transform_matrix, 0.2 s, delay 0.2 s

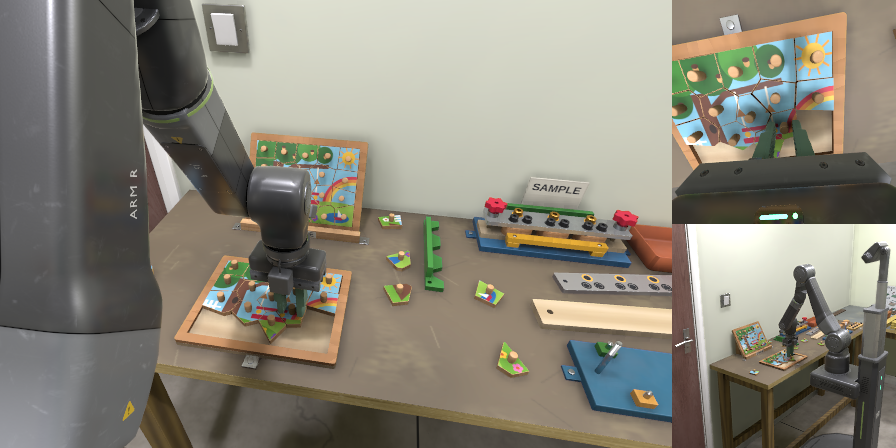R 438 -52 835, 0 0 -100, -7 -100 0, 23. Base. Camera 27 -186 1331, 79 12 -60, 16 -99 2
matrix: 0.998 -0.066 0.004 0.438 -0.066 -0.998 0.001 -0.052 0.004 -0.001 -1.000 0.835; gripper: 0.023
base: 0.000 0.000 0.000

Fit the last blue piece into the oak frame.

matrix: 1.000 0.011 0.003 0.439 0.011 -1.000 0.002 -0.042 0.003 -0.002 -1.000 0.859
